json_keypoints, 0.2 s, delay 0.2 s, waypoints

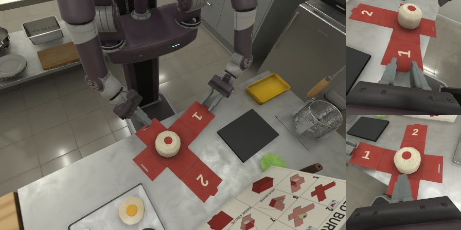R 418 -190 101, 56 44 -70, 62 -79 0, 0. L 438 75 64, 23 -71 -67, -95 -31 1, 34. Base. Camera 744 -300 714, -43 29 -85, 47 88 6
{"right": {"points": [351.2, -242.7, 185.1, 412.3, -182.3, 100.7, 424.6, -198.0, 100.7]}, "left": {"points": [410.4, 160.6, 144.3, 412.1, 67.0, 64.5, 463.2, 83.7, 64.1]}, "base": [0.0, 0.0, 0.000]}

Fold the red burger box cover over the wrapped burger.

{"right": {"points": [350.6, -243.0, 184.6, 411.9, -182.6, 100.4, 424.2, -198.4, 100.4]}, "left": {"points": [427.7, 113.7, 224.9, 429.0, 20.4, 145.1, 478.8, 36.0, 144.7]}, "base": [0.2, 0.5, 0.000]}
